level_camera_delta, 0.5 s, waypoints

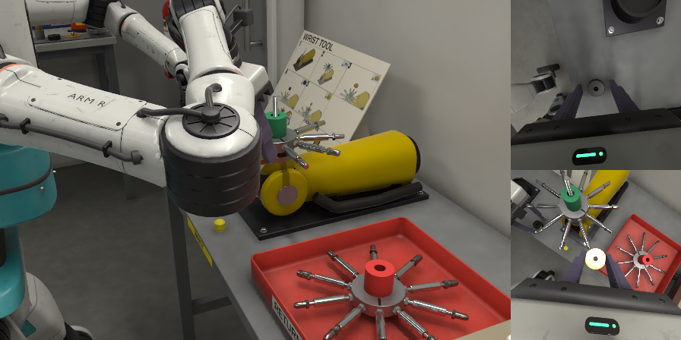R -9 355 805, 27 91 31, 75 0 -66, 47. L -137 564 1089, 0 100 0, 93 0 36, 66. Camera 581, -1 44 90, 100 3 0

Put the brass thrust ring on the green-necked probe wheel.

R532413631500499500490 L500500500
